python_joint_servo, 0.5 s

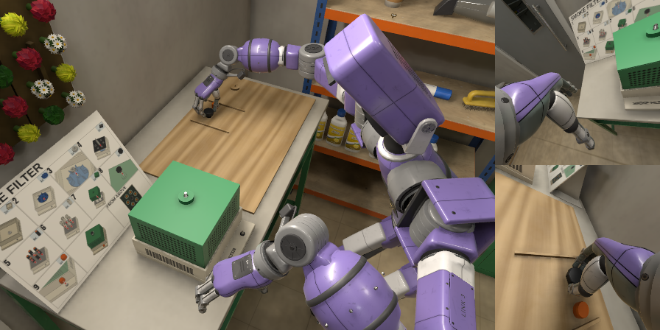R joints 108 77 -83 61 119 -58 -53, 527 -541 34, 0 0 -100, 90 44 0, 34, tips 15 21 124, 24 70 125, 6 70 125, -10 41 66. L joints 122 68 -68 120 73 -87 50, 504 253 202, 0 0 -100, -100 0 0, 96, tips 15 12 123, 21 -106 124, 4 -106 125, -13 -107 122. Torso joints 366. Base. Camera 536 566 882, -11 -69 -72, -99 11 4
right.servo_j([1.886, 1.347, -1.452, 1.061, 2.079, -1.010, -0.916])
right.gripper.move(0.034)
right.move_thumb(0.015, 0.021, 0.124)
right.move_index(0.024, 0.070, 0.125)
right.move_middle(0.006, 0.070, 0.125)
right.move_ring(-0.010, 0.041, 0.066)
left.servo_j([2.134, 1.181, -1.182, 2.094, 1.278, -1.515, 0.877])
left.gripper.move(0.096)
left.move_thumb(0.015, 0.012, 0.123)
left.move_index(0.021, -0.106, 0.124)
left.move_middle(0.004, -0.106, 0.125)
left.move_ring(-0.013, -0.107, 0.122)
torso.move(0.366)
base.move(0.000, 0.000, 0.000)

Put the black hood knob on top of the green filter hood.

right.servo_j([1.970, 1.367, -1.411, 1.146, 1.984, -1.095, -0.804])
right.gripper.move(0.017)
right.move_thumb(0.016, 0.037, 0.121)
right.move_index(0.023, 0.062, 0.124)
right.move_middle(0.006, 0.062, 0.123)
right.move_ring(-0.010, 0.041, 0.060)
